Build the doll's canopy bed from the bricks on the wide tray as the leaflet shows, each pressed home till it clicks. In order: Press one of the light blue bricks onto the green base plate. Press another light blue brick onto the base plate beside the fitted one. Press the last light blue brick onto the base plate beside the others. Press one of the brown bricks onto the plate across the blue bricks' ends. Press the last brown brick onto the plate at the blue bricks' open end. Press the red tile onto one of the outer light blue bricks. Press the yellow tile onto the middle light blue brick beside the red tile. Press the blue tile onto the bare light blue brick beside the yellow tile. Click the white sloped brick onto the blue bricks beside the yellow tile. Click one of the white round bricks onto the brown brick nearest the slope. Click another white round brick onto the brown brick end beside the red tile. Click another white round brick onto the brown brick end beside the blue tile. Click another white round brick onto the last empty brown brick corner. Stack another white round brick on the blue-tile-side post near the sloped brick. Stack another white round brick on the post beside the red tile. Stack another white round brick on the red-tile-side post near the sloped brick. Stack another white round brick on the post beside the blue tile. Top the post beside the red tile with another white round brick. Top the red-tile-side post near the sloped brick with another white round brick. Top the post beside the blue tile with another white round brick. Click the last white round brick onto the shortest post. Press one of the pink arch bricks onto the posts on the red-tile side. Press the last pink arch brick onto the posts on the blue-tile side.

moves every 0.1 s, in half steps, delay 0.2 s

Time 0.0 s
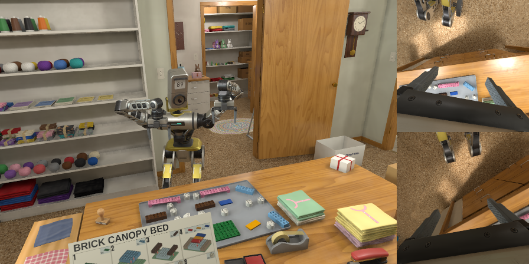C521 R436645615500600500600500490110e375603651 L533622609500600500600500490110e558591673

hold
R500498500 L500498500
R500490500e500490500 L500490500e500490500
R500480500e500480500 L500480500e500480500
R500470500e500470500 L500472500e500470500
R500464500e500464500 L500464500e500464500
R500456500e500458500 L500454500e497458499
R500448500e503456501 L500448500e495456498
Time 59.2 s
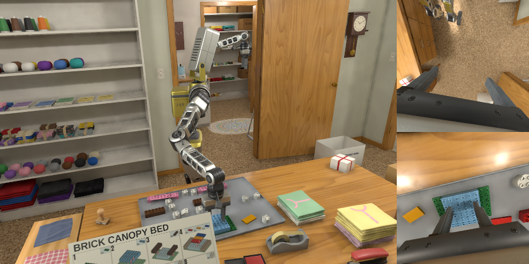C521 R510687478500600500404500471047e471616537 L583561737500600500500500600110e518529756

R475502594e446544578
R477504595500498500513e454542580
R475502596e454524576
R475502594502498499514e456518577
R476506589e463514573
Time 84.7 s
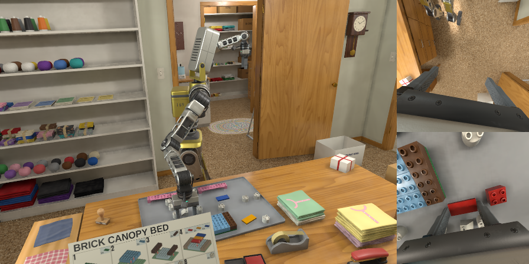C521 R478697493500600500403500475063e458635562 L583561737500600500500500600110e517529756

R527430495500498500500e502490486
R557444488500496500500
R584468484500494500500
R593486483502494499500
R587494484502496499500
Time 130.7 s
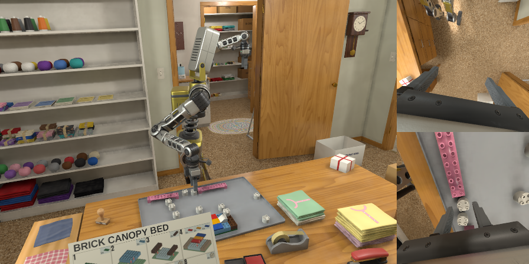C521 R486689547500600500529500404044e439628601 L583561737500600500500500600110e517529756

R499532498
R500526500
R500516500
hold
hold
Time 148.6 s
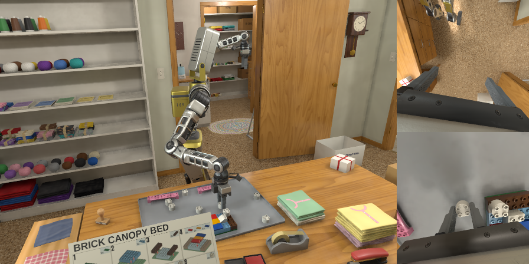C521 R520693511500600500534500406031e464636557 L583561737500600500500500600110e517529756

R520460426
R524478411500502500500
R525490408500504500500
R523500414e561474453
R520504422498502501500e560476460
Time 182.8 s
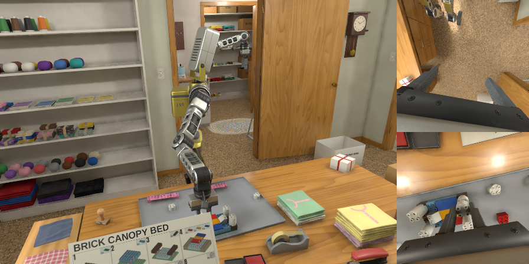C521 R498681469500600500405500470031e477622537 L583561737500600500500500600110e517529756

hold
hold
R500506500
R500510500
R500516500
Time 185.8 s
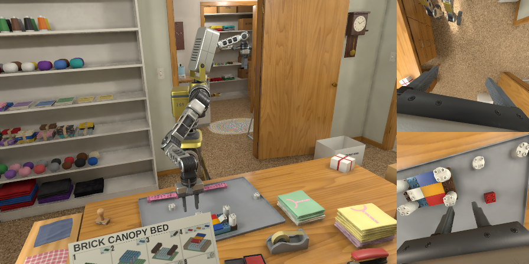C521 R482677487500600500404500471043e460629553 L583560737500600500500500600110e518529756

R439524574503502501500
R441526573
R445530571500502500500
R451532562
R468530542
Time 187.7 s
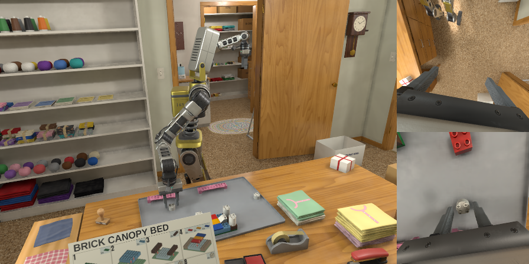C521 R459694516500600500404500473045e447636587 L583561737500600500500500600110e517529756

hold
R500500500500500500477
hold
hold
hold
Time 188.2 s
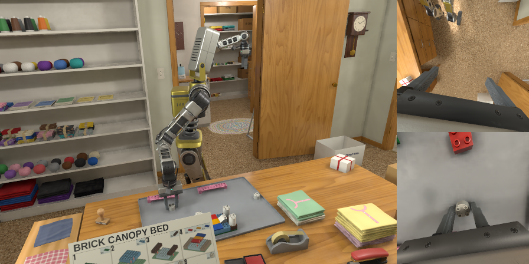C521 R459696516500600500404500473038e447636587 L583561737500600500500500600110e517529756

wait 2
R500486500
R504470498
R517454485
R534446466
R549450452502498499500
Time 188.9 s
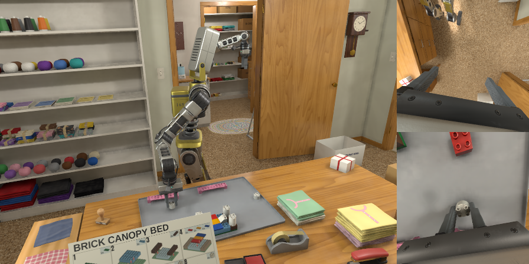C521 R460692516500600500404500473030e446635587 L583561737500600500500500600110e517529756

R559458445e524498429
R564464440e532500427
R564464437e534494426
R565464439500498500500e537488427
R564464440e537480429
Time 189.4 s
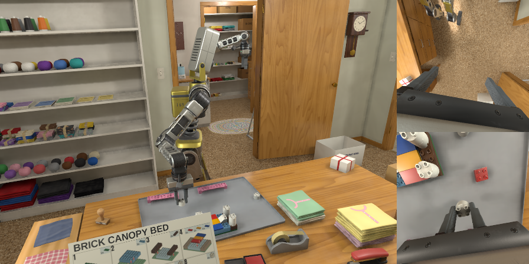C521 R475680501500600500404500472030e451633571 L583561737500600500500500600110e517529756

R562468441498498501500e529468431
R556476446e527466439
R537492463e524480460
R521506480
R510508493
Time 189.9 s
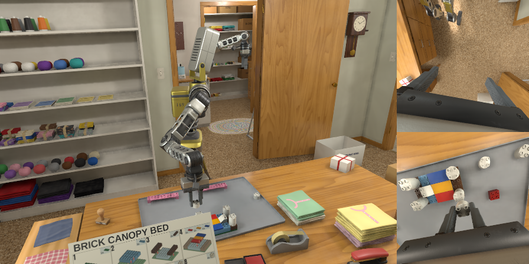C521 R491672486499600500405499470030e460627551 L583561737500600500500500600110e517529756

hold
R500500500
hold
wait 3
R500512500
R499524498
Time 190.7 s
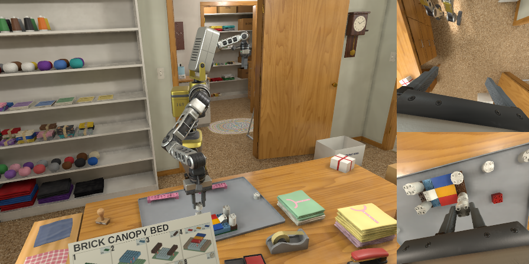C521 R493673484500600500404500470030e462626549 L583561737500600500500500600110e517529756

R499528498
R500524500
R500514500
R500506500
hold
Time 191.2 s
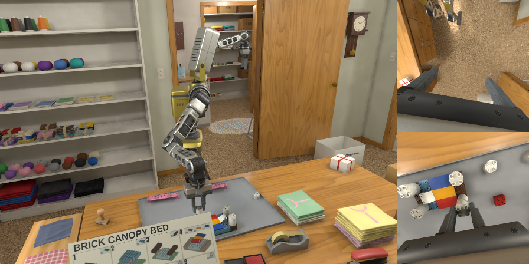C521 R493678484500600500404500470030e463627549 L583561737500600500500500600110e517529756

hold
R500504500
R500510500
R500516500
R500520500
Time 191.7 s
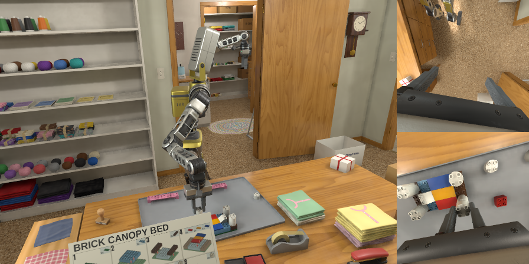C521 R493679484500600500405500470030e463628549 L583561737500600500500500600110e517529756

R500520500502500499500
hold
hold
hold
hold
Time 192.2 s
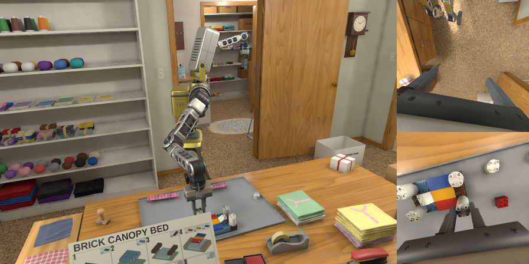C521 R493681484500600500405500470030e463628549 L583561738500600500500500600110e517529756

R498508501
R498502501
R500500500
R500500500500500500511
hold
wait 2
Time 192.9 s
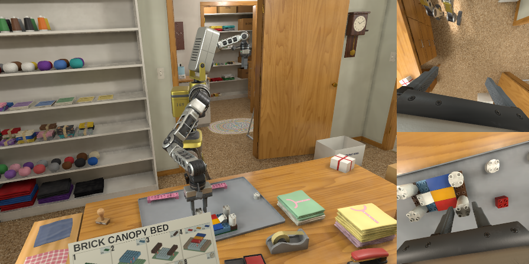C521 R493681484500600500405500470041e463628549 L583561737500600500500500600110e517529756

R500496500
R500484500
R504468503
R525460518
R551464534500498500500
R571484546500496500500
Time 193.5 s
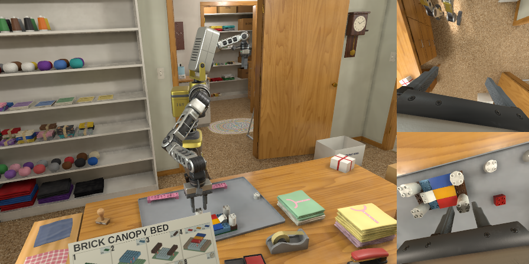C521 R493677484500600500405500470041e462627549 L583561737500600500500500600110e517529756

R584504553502496499500e509508500
R586514557
R586516557500498500500e519508493
R588516556500496500500e525510492
R588516556502496499503
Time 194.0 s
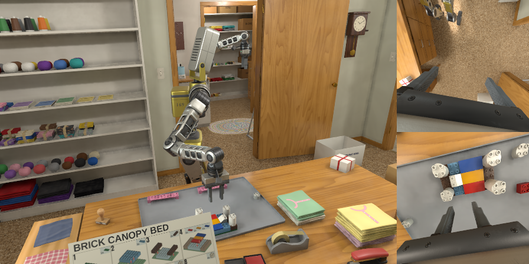C521 R514674498500600500405500468041e464629549 L583561737500600500500500600110e517529756

R588518556e533504485
R586520557500498500500e533496476
R586520557500496500500
R585518555
R585518555501498497500
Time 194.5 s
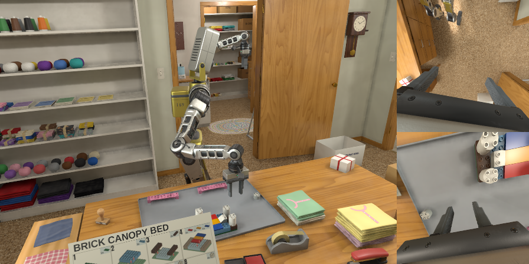C521 R538679514499600500406499465044e473630545 L583561737500600500500500600110e517529756

R585520555501496497500
R581524553
R573526545500498500500e563520508
R551526532
R525524518
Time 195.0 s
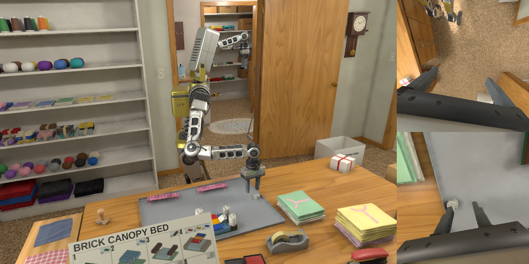C521 R561685529500600500407500462044e489634543 L583561737500600500500500600110e518529756

R508516507
hold
R500500500
hold
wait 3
R500514500
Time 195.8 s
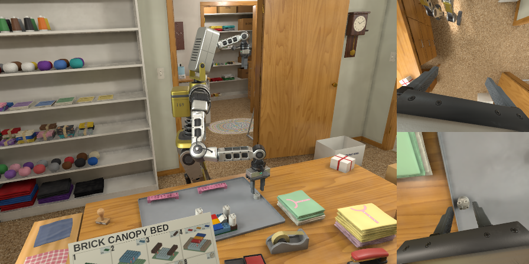C521 R567689532500600500407500462044e496637545 L583561737500600500500500600110e517529756

R499526498500498500500
R499528498
R497524499
R498514501
hold
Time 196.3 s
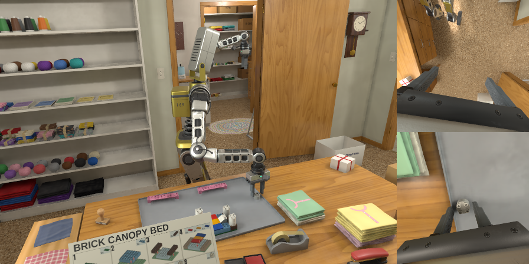C521 R566694532500600500408500461044e496637545 L583561737500600500500500600110e517529756

R500500500
R500500500500500500478
hold
hold
hold
hold
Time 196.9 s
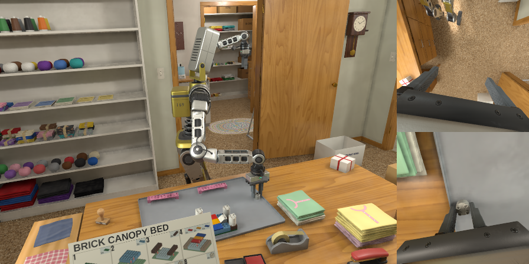C521 R566695532500600500408500461030e495638546 L583561737500600500500500600110e517529756

hold
R500486500500500500490
R498470496
R482456482500502500500
R463450467500504500500
R447454453500504500500e456480489
R435464444501504502500e452482494
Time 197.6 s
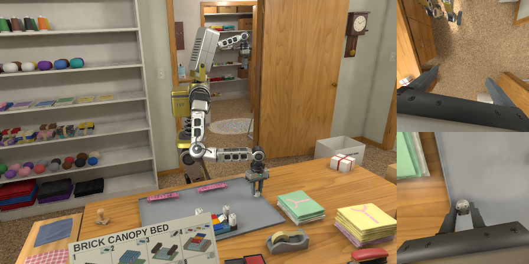C521 R565690530500600500408500462030e494636544 L583561737500600500500500600110e517529756

R431470441501504502500
R432470438500504500500
R432470438500504500500
R432470438
R433470440498504501500
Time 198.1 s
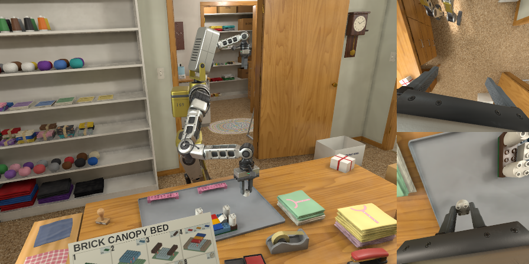C521 R548679515501600500406501466030e481630542 L583561737500600500500500600110e517529756

R433472440498504501500
R434476442501504502500
R442482449501504502500
R461496464
R478510480
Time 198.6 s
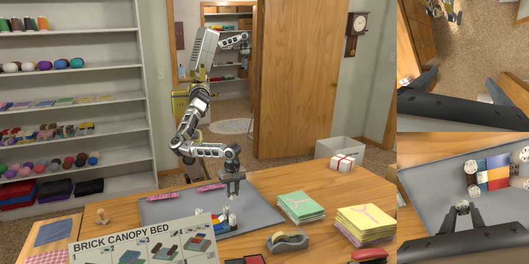C521 R529671499500600501405501469030e472625541 L583561737500600500500500600110e517529756

R491510491
hold
hold
hold
hold
hold
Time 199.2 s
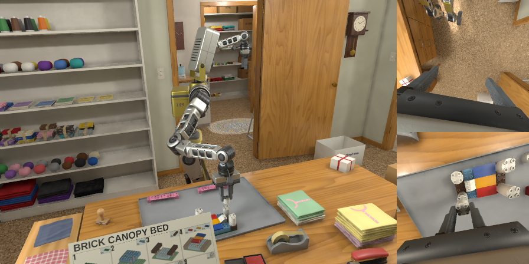C521 R523672493500600500405500470030e470624541 L583561737500600500500500600110e517529756

hold
R500512500
R500522500
R500528500
R500526500
R500516500
hold
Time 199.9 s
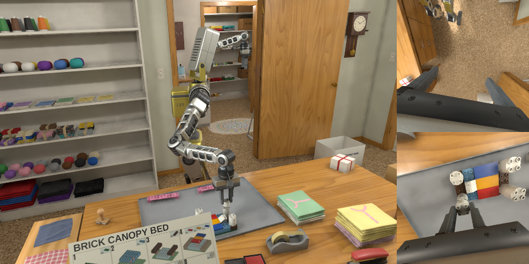C521 R523676493500600500405500470030e470624542 L583561737500600500500500600110e517529756

hold
R500504500
R500510500
R500516500
R500518500
R500520500
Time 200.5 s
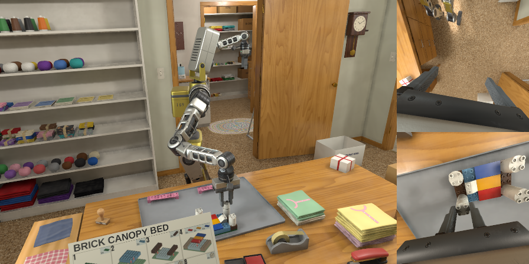C521 R523678493500600500405500470030e471625542 L583561737500600500500500600110e517529756

hold
hold
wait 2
R500506500e501508506
R500500500
hold
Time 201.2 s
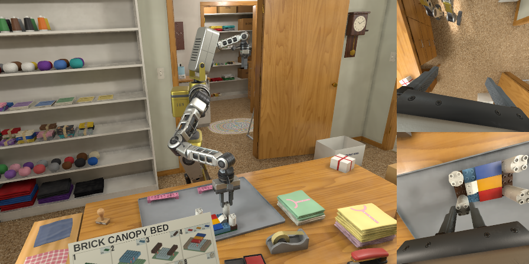C521 R523679493500600500405500470030e471625542 L583561738500600500500500600110e517529756

R500500500500500500511
hold
hold
hold
hold
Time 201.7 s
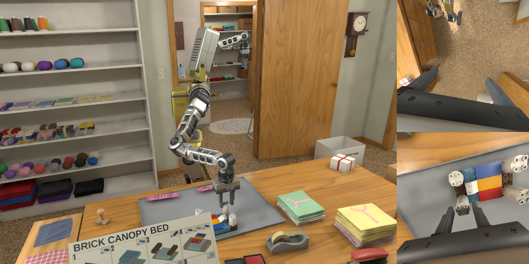C521 R523679493500600500405500470041e471626543 L583561737500600500500500600110e517529756

hold
R500486500
R497472499
R484458486500508500500
R465452471500516500500
R448462457500522500500
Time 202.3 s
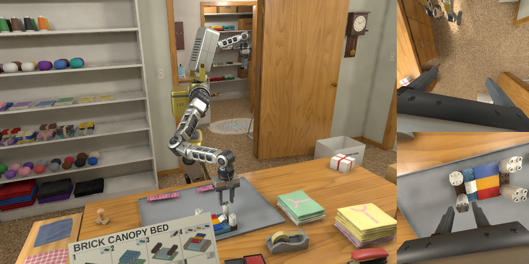C521 R523675493500600500404500471041e471625542 L583561737500600500500500600110e518529756

R437478447500524500503
R429484442500524500500
R429486442500522500504
R436490445500522500500
R443498451498520501500
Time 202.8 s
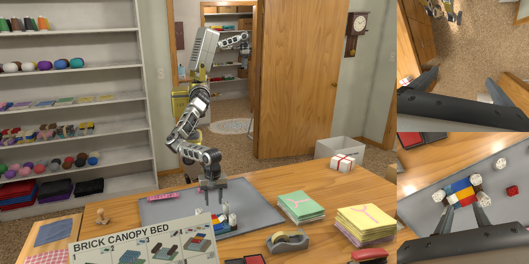C521 R507667480500600500400501491045e468621540 L583561737500600500500500600110e517529756

R462506466498512501500
R477514482
R492510493498502501500
hold
hold
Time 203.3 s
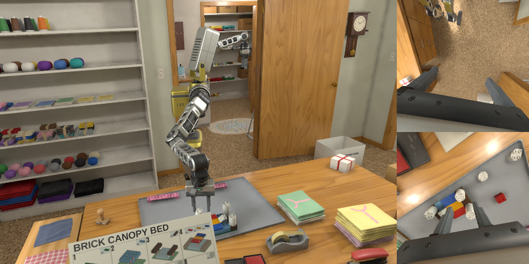C521 R495668470501600500400500503045e469616537 L583561737500600500500500600110e517529756

hold
B500500504
B500500518
B500500536
R503498501 L499500503 B500500551
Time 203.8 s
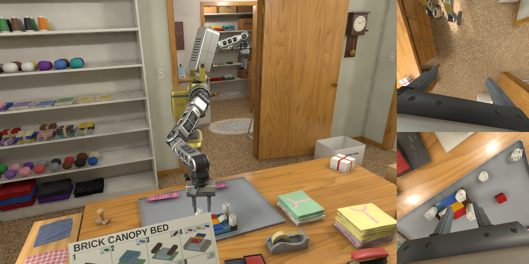C521 R497668470500600500400500503045e470617537 L582561738500600500499500600110e517529756

R504500500 B500500558
L498500501 B500500559
R500500500 B500500553
B500500540
R497500499 B500500522
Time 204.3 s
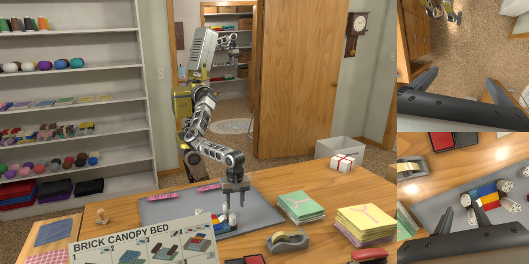C521 R534668476500600500401500483045e492617536 L563561756500600500479500598110e497529760

L502500499 B497500506
R496502497 L504500498 B489500499
B477500498
R496500500 L495498498 B464500499
B454500500
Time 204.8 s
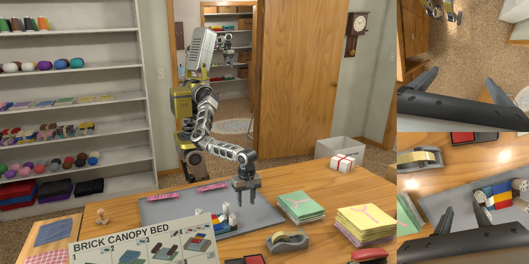C521 R541668478500600500403500477045e499616536 L555561759500600500473500596110e488529760

B446500500
B441500500
B437500500
B436500500
B438500500
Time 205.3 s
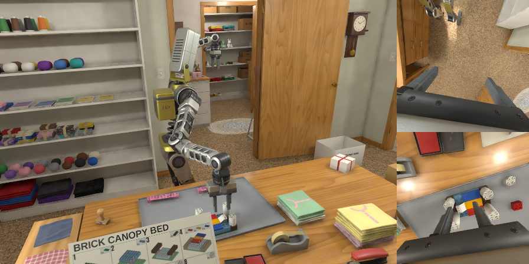C521 R513668471500600500403500478045e473617530 L528561751500600500474500596110e463529753

B443500500
B449500500
B457500500
B468500500
B480500500
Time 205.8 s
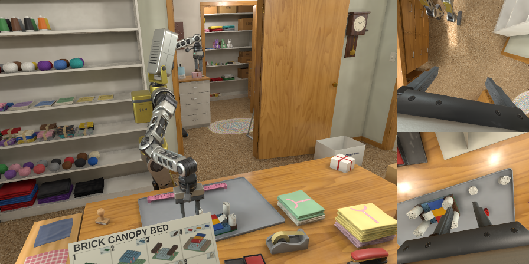C521 R485668463500600500403500478045e442617521 L499561744500600500474500596110e431529744

B492500500
hold
hold
hold
hold
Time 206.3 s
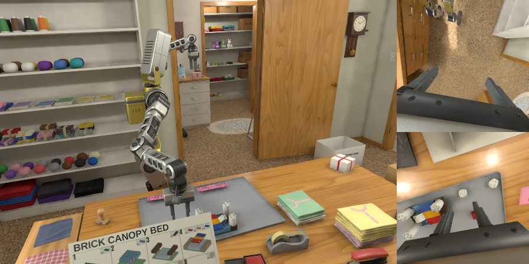C521 R475668460500600500403500478045e432617518 L490561741500600500474500596110e422529742

hold
hold
hold
R500510500e500510500 L500508500e500510500
R500524500e500524500 L500524500e500524500
R500538500e500536500 L500538500e500538500
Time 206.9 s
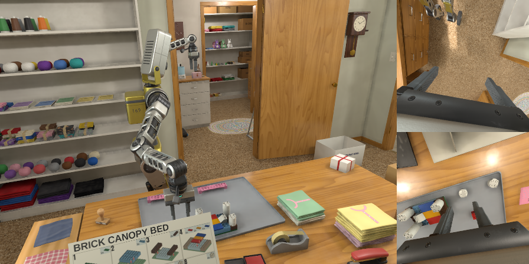C521 R475668461500600500403500478045e432617518 L490561741500600500474500596110e422529742

R500542500e500542500 L500542500e500542500
R500536500e500538500 L500536500e500538500
R500520500e500524500 L500520500e501522497
L500506500
hold
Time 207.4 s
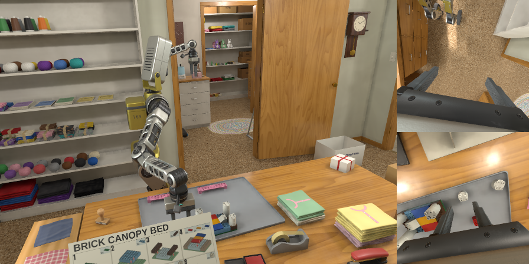C521 R475678461500600500403500478045e432626519 L490570741500600500474500596110e422538742

hold
hold
hold
R500510500
R502522499
R501538497
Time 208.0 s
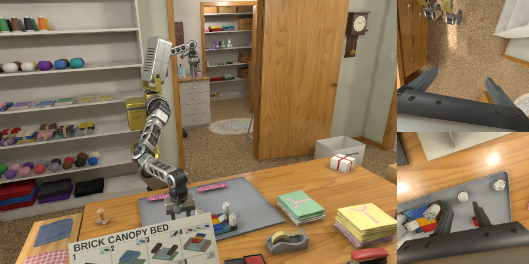C521 R475678460500600500403500478045e432627518 L490571741500600500474500596110e422539742

R503548496
R501540497
R502526499
R500512500
hold
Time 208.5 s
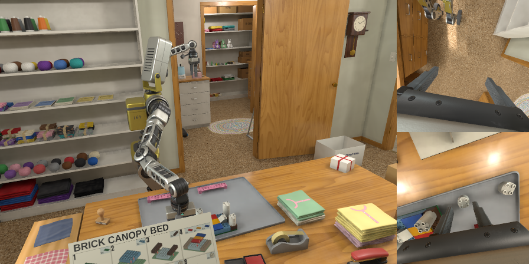C521 R476688460500600500403500478045e435629519 L490571741500600500474500596110e422539742

R500500500
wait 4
R498516496
R497532495
R498534496
R499526498
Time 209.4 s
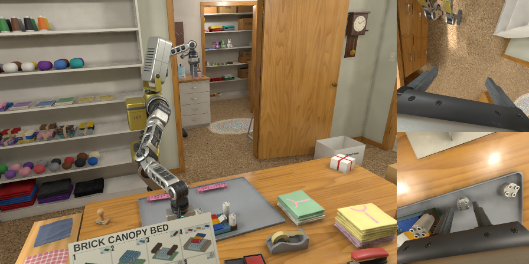C521 R475692460500600500403500478045e435629519 L490571741500600500474500596110e422539742

R500514500
hold
hold
R500500500500500500477
hold
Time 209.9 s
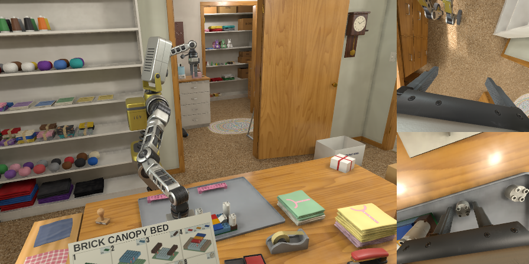C521 R475696459500600500403500477045e437631520 L490571741500600500474500596110e422539742

hold
R500500500
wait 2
R500482500
R500460500500498500500
R504432503
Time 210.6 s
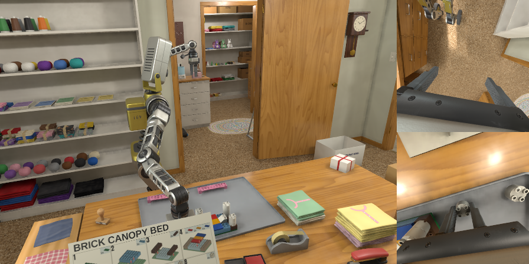C521 R475696459500600500403500477031e437631520 L490571741500600500474500596110e422539742

R513412507500496500500e488480490
R538414516500494500500
R563430526501494502500
R583452534501494502500
R585472535
